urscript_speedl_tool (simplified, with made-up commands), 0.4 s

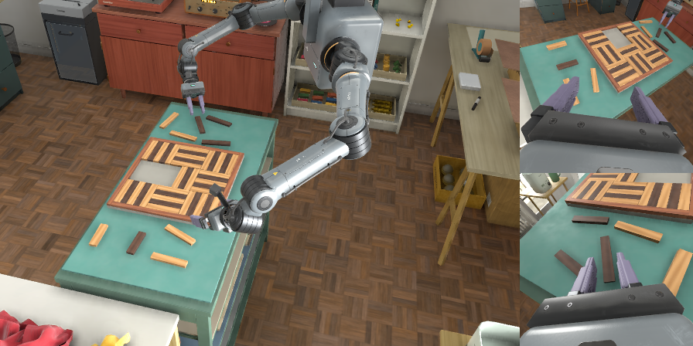R -225 1177 1693, 24 56 -79, -96 0 -29, 38. L -109 1020 957, -51 57 64, 78 0 62, 94. Base. Camera 1234, 2 67 74, 100 -4 0

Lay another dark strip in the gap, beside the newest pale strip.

right: speedl(in_tool([-0.036, -0.002, 0.043, -0.02, 0.00, 0.01]), a=5)
right: rq_move(151)
left: speedl(in_tool([0.000, 0.000, 0.000, 0.00, 0.00, 0.00]), a=5)
left: rq_move(0)
set_base([0.000, 0.000, 0.000])
